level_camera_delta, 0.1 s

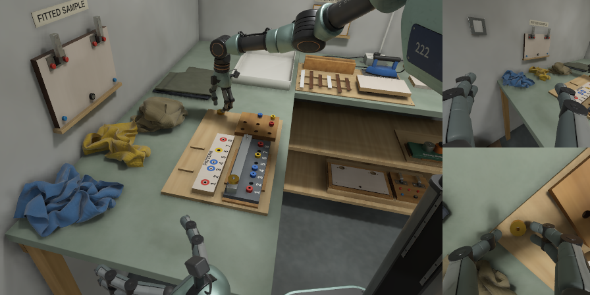R 14 585 1060, 0 100 0, 61 0 -79, 47, tips 0 -33 145, 12 31 146, -12 31 146. L -98 406 277, -71 7 70, 70 5 71, 126, tips 0 75 145, 12 -74 147, -12 -74 147. Base. Camera 635, 2 60 80, 100 -3 0

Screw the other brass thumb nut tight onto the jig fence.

R500506499500500500495t500505500i500496500m500496500 L500500500500500500500
